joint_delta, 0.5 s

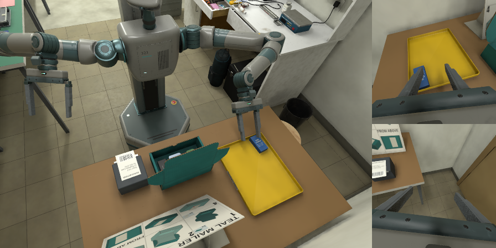R joints 60 108 -19 142 -90 90 65, 380 -513 199, 62 -29 -73, -41 -91 1, 128. L joints 105 54 -99 120 -126 64 68, 710 253 82, 76 -10 -65, -14 -99 -1, 66. Torso joints 473. Base. Camera 1040 -271 897, -50 28 -82, 39 92 7

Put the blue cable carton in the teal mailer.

R500500500500500500500500 L494522488497457554577498 B500500500
